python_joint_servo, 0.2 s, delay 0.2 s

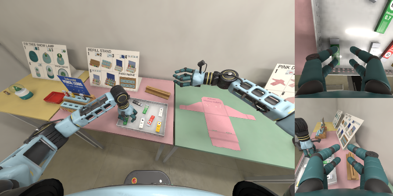R joints 59 64 -63 96 -38 37 -162, 575 -158 249, 43 86 -26, 90 -43 5, 16, tips 19 -16 131, 19 16 131, -19 16 132, -19 -16 131. L joints 42 33 -56 104 56 -98 139, 439 118 29, 0 -7 -100, -11 -99 7, 27, tips 19 22 131, 19 -22 131, -19 -22 131, -19 22 131. Torso joints 738. Base. Head 1 49. Camera 132 0 585, 65 1 -76, 1 -100 0
right.servo_j([1.026, 1.119, -1.097, 1.683, -0.672, 0.647, -2.834])
right.gripper.move(0.016)
right.move_thumb(0.019, -0.016, 0.131)
right.move_index(0.019, 0.016, 0.131)
right.move_middle(-0.019, 0.016, 0.132)
right.move_ring(-0.019, -0.016, 0.131)
left.servo_j([0.741, 0.583, -0.972, 1.815, 0.970, -1.709, 2.429])
left.gripper.move(0.027)
left.move_thumb(0.019, 0.022, 0.131)
left.move_index(0.019, -0.022, 0.131)
left.move_middle(-0.019, -0.022, 0.131)
left.move_ring(-0.019, 0.022, 0.131)
torso.move(0.738)
base.move(0.000, 0.000, 0.000)
head.move(0.009, 0.861)

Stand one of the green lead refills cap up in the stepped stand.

right.servo_j([1.026, 1.116, -1.098, 1.678, -0.671, 0.649, -2.835])
right.move_thumb(0.019, -0.017, 0.131)
right.move_index(0.019, 0.017, 0.131)
left.servo_j([0.740, 0.560, -0.984, 1.801, 0.956, -1.705, 2.437])
left.move_thumb(0.019, 0.021, 0.131)
left.move_middle(-0.019, -0.021, 0.131)
